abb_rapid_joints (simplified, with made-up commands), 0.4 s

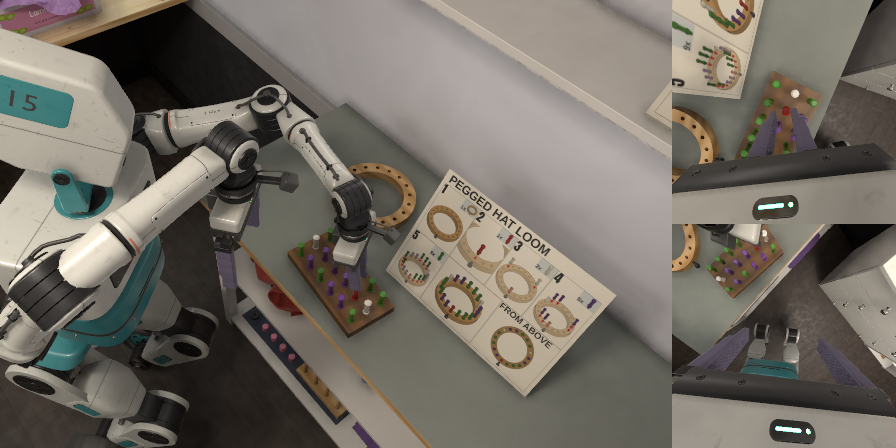R joints 149 10 -112 77 -32 98 -120, 372 -25 316, 0 0 -100, 0 -100 0, 128. L joints 107 20 -99 70 100 -85 39, 587 106 98, 16 -2 -99, -18 -98 0, 27. Torso joints 213. Base. Camera 590 -592 1178, -6 61 -79, 98 19 8
T_ROB_R: MoveAbsJ [149.4,9.6,-111.8,77.3,-32.1,97.5,-120.2], v10, fine, tool0;
T_ROB_R: g_MoveTo 128.0;
T_ROB_L: MoveAbsJ [106.6,19.8,-99.4,70.4,99.9,-84.9,39.4], v10, fine, tool0;
T_ROB_L: g_MoveTo 26.6;
Set_torso [212.5];
Set_base [0.0,0.0,0.0];

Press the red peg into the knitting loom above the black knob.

T_ROB_R: MoveAbsJ [149.4,9.6,-111.8,77.4,-32.1,97.5,-120.2], v10, fine, tool0;
T_ROB_L: MoveAbsJ [105.9,19.5,-99.5,70.4,99.2,-83.9,39.3], v20, fine, tool0;
Set_base [-0.1,0.0,0.0];
